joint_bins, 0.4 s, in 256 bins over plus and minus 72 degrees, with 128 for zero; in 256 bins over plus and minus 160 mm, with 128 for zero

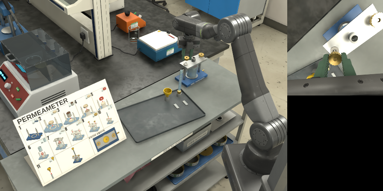R joints -27 49 54 0 77 -153, 654 229 170, 0 0 -100, 0 -100 0, 27. Torso joints 478. Base. Camera -779 572 1140, 76 -6 -65, -7 -100 1

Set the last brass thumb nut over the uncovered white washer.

128 130 130 128 124 128 40 128 128 128 128
